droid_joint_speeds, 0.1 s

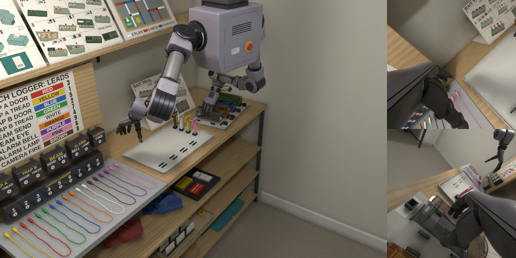R joints -3 12 92 49 -95 -110, 333 -249 69, 12 4 -99, -33 94 0, 50, tips 15 12 124, 23 77 125, 5 77 125, -13 76 122, -34 73 109. L joints -57 48 129 -5 -36 52, 246 377 204, 0 0 -100, -100 0 0, 96, tips 15 12 123, 26 -105 124, 5 -106 125, -16 -106 122, -40 -102 103. Torso joints 793. Base. Camera -1051 1169 1060, 65 -59 -49, -68 -73 -2

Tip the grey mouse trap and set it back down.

[0.07, -0.05, -0.25, -0.07, 0.08, -0.18, 0.64, 0.000, 0.000, 0.000, 0.000, 0.000, 0.000, 0.000, 0.000, 0.000, 0.000, 0.000, 0.000, 0.000, 0.000, 0.000, 0.00, 0.01, 0.00, 0.00, 0.00, 0.01, 0.00, 0.000, 0.000, 0.000, 0.000, 0.000, 0.000, 0.000, 0.000, 0.000, 0.000, 0.000, 0.000, 0.000, 0.000, 0.000, 0.000, 0.000, 0.000, 0.00]
